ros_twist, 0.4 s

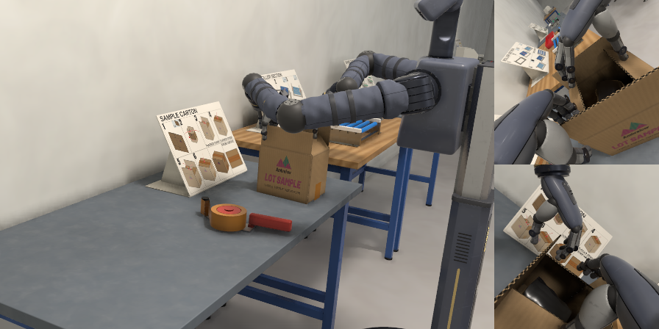R 493 -36 1017, 24 0 -97, 97 1 24, 96, tips 16 -11 123, 21 106 124, 4 106 125, -13 107 121, -28 105 102. L 576 51 1001, 1 -9 -100, -4 99 -9, 47, tips 15 -17 124, 21 -81 126, 4 -76 126, -12 -78 122, -28 -78 109. Base. Camera -273 1869 1446, 44 -86 -27, -88 -47 7

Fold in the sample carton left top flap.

right_twist: {linear: {x: 0.022, y: -0.011, z: -0.063}, angular: {x: 0.01, y: 0.39, z: -0.06}}
right_gripper: {position: 0.096}
right_thumb: {thumb_x: 0.000, thumb_y: 0.000, thumb_z: 0.000}
right_index: {index_x: 0.000, index_y: 0.000, index_z: 0.000}
right_middle: {middle_x: 0.000, middle_y: 0.000, middle_z: 0.000}
right_ring: {ring_x: 0.000, ring_y: 0.000, ring_z: 0.000}
right_little: {little_x: 0.000, little_y: 0.000, little_z: 0.000}
left_twist: {linear: {x: -0.014, y: 0.003, z: -0.016}, angular: {x: 0.00, y: 0.00, z: 0.00}}
left_gripper: {position: 0.039}
left_thumb: {thumb_x: 0.000, thumb_y: 0.001, thumb_z: 0.000}
left_index: {index_x: 0.002, index_y: -0.002, index_z: -0.002}
left_middle: {middle_x: 0.000, middle_y: 0.000, middle_z: 0.000}
left_ring: {ring_x: 0.000, ring_y: 0.001, ring_z: 0.000}
left_little: {little_x: 0.000, little_y: 0.000, little_z: 0.000}
cmd_vel: {linear: {x: 0.000, y: 0.000}, angular: {z: 0.000}}
